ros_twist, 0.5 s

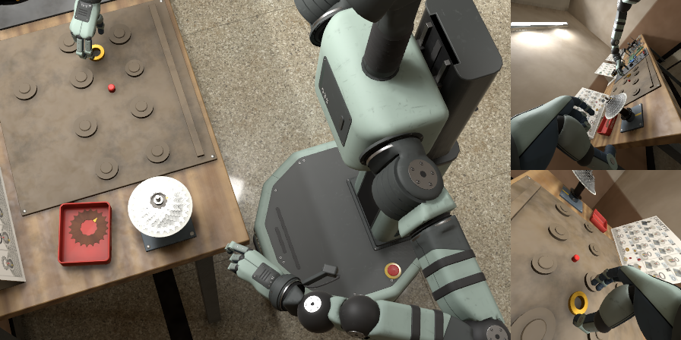R 537 -386 908, -1 0 -100, 62 79 0, 52, tips 13 7 104, 20 71 106, 5 72 105, -8 34 55. L 388 231 1030, 27 -39 -88, -50 72 -47, 38, tips 13 -5 96, 13 -75 97, 5 -36 62, -8 -34 56. Base. Camera 506 592 2453, -13 -35 -93, -95 31 1

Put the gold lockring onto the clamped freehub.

right_twist: {linear: {x: 0.004, y: 0.000, z: -0.038}, angular: {x: 0.00, y: 0.00, z: 0.00}}
right_gripper: {position: 0.053}
right_thumb: {thumb_x: 0.000, thumb_y: 0.000, thumb_z: 0.000}
right_index: {index_x: 0.000, index_y: 0.000, index_z: 0.000}
right_middle: {middle_x: 0.000, middle_y: 0.000, middle_z: 0.000}
right_ring: {ring_x: 0.000, ring_y: 0.000, ring_z: 0.000}
left_twist: {linear: {x: 0.000, y: 0.000, z: 0.000}, angular: {x: 0.00, y: 0.00, z: 0.00}}
left_gripper: {position: 0.038}
left_thumb: {thumb_x: 0.000, thumb_y: 0.000, thumb_z: 0.000}
left_index: {index_x: 0.000, index_y: 0.000, index_z: 0.000}
left_middle: {middle_x: 0.000, middle_y: 0.000, middle_z: 0.000}
left_ring: {ring_x: 0.000, ring_y: 0.000, ring_z: 0.000}
cmd_vel: {linear: {x: 0.000, y: 0.000}, angular: {z: 0.000}}
